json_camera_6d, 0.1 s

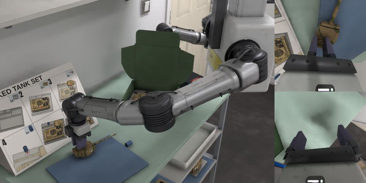R 89 -184 1798, -34 83 45, -5 -49 87, 94. L -223 199 1223, -2 87 50, 67 38 -64, 20. Base. Camera 832, 1 -87 -49
{"right": {"position": [0.089, -0.184, 1.798], "rotation": [-0.940, -0.270, -0.208, -0.051, -0.494, 0.868], "gripper": 0.094}, "left": {"position": [-0.223, 0.199, 1.223], "rotation": [0.745, -0.321, 0.585, 0.667, 0.379, -0.642], "gripper": 0.020}, "base": [0.000, 0.000, 0.000]}

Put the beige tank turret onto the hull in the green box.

{"right": {"position": [0.089, -0.184, 1.797], "rotation": [-0.941, -0.268, -0.208, -0.051, -0.495, 0.867], "gripper": 0.094}, "left": {"position": [-0.220, 0.174, 1.217], "rotation": [0.706, -0.341, 0.621, 0.708, 0.361, -0.607], "gripper": 0.000}, "base": [0.000, 0.000, 0.000]}
